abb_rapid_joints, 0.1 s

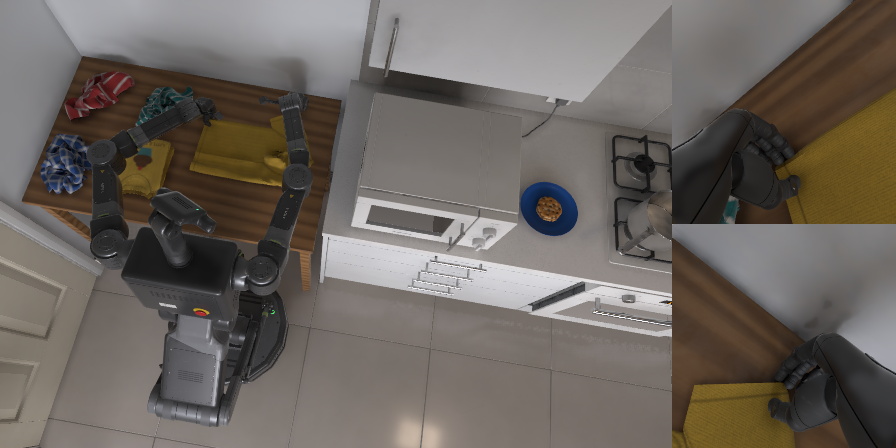R joints 94 10 -85 29 71 -55 23, 771 -165 795, -5 0 -100, 100 1 -5, 20, tips 15 30 124, 21 65 125, 4 64 125, -13 63 122, -27 66 109. L joints 91 27 -85 73 56 -66 51, 681 140 796, -5 0 -100, -100 0 5, 20, tips 15 -28 124, 21 -63 126, 4 -64 125, -12 -65 121, -28 -66 109. Torso joints 179. Base. Camera -246 -421 2441, 34 1 -94, 16 -99 5
T_ROB_R: MoveAbsJ [93.6,10.1,-84.9,29.2,71.0,-54.6,23.0], vmax, fine, tool0;
T_ROB_R: g_MoveTo 19.7;
T_ROB_R: Set_thumb [14.7,29.8,124.5];
T_ROB_R: Set_index [20.9,65.3,125.1];
T_ROB_R: Set_middle [4.0,63.7,125.3];
T_ROB_R: Set_ring [-12.8,63.1,121.9];
T_ROB_R: Set_little [-27.3,66.2,108.9];
T_ROB_L: MoveAbsJ [91.1,27.2,-84.9,72.6,56.4,-65.6,51.3], vmax, fine, tool0;
T_ROB_L: g_MoveTo 20.2;
T_ROB_L: Set_thumb [15.1,-28.3,124.2];
T_ROB_L: Set_index [21.3,-63.3,125.8];
T_ROB_L: Set_middle [4.1,-63.7,125.3];
T_ROB_L: Set_ring [-12.4,-65.3,121.3];
T_ROB_L: Set_little [-28.0,-66.1,109.2];
Set_torso [179.1];
Set_base [0.0,0.0,0.0];

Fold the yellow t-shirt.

T_ROB_R: MoveAbsJ [93.5,11.2,-85.2,31.4,70.5,-55.0,24.3], vmax, fine, tool0;
T_ROB_R: g_MoveTo 11.8;
T_ROB_R: Set_thumb [14.8,34.3,124.5];
T_ROB_R: Set_index [21.0,62.0,125.1];
T_ROB_R: Set_middle [4.0,58.6,125.3];
T_ROB_R: Set_ring [-12.8,56.9,121.9];
T_ROB_R: Set_little [-27.3,62.9,108.9];
T_ROB_L: MoveAbsJ [91.0,27.5,-84.9,73.3,56.3,-65.9,51.6], vmax, fine, tool0;
T_ROB_L: g_MoveTo 11.3;
T_ROB_L: Set_thumb [15.1,-32.4,124.2];
T_ROB_L: Set_index [21.3,-56.7,125.4];
T_ROB_L: Set_middle [4.1,-58.6,125.3];
T_ROB_L: Set_ring [-12.5,-61.2,121.3];
T_ROB_L: Set_little [-27.5,-61.0,109.2];
Set_base [-0.2,0.0,0.0];
